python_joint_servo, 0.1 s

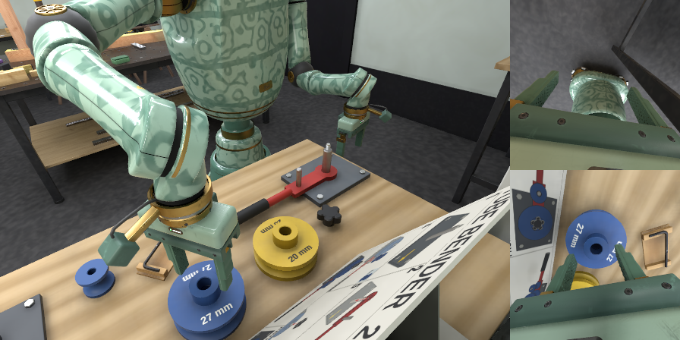R joints 78 64 -82 66 -122 93 -137, 500 -530 907, 0 0 -100, -94 -35 0, 62. L joints 14 -3 -21 96 48 -131 68, 395 114 754, 0 0 -100, 0 -100 0, 110. Torso joints 347. Base. Camera 739 -648 1252, -58 57 -58, 73 68 -6
right.servo_j([1.353, 1.114, -1.435, 1.145, -2.121, 1.627, -2.385])
right.gripper.move(0.062)
left.servo_j([0.240, -0.050, -0.360, 1.679, 0.831, -2.287, 1.195])
left.gripper.move(0.110)
torso.move(0.347)
base.move(0.000, 0.000, 0.000)

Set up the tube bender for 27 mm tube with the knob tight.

right.servo_j([1.296, 1.090, -1.426, 1.105, -2.098, 1.557, -2.372])
